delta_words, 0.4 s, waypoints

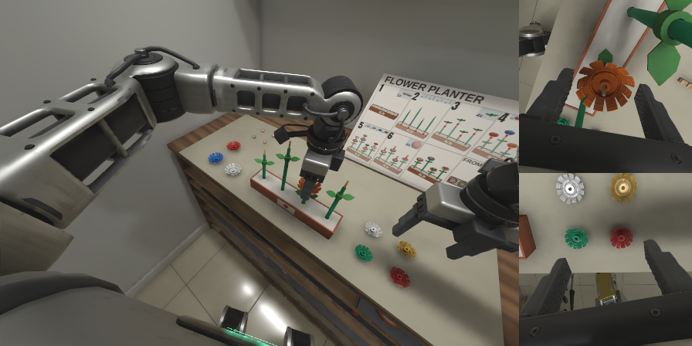R 314 327 127, 0 100 0, 88 0 -47, 79. L 125 336 272, 0 100 0, 43 0 90, 66. Base. Camera 468, 0 74 68, 100 0 0

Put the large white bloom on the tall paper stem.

L left 6 up 60 away 4 B500500500
